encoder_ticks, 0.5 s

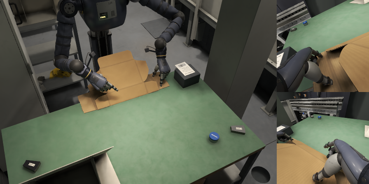R joints 19 24 -4 106 61 -82 19, 520 -155 109, -17 62 -77, 97 24 -3, 67, tips 15 -9 123, 15 103 125, 6 43 74, -10 40 66, -21 39 60. L joints 40 50 -62 112 32 -57 69, 517 157 16, 0 -28 -96, -100 -2 0, 56, tips 16 2 126, 16 -95 127, 6 -44 69, -10 -40 62, -21 -40 56. Torso joints 762. Base. Camera 1567 -478 1150, -63 30 -71, 43 90 0
2267,2317,2002,3250,2740,1120,2269,67,15,-9,123,15,103,125,6,43,74,-10,40,66,-21,39,60,2501,2618,1340,3324,2408,1395,2832,56,16,2,126,16,-95,127,6,-44,69,-10,-40,62,-21,-40,56,762,0,0,2048

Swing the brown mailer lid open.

2437,2284,2016,3017,2789,1096,2331,63,14,-5,124,15,103,125,6,43,75,-10,40,67,-21,39,60,2493,2611,1332,3308,2402,1401,2831,40,15,-7,127,16,-87,128,6,-44,64,-10,-41,58,-21,-40,53,762,0,0,2048
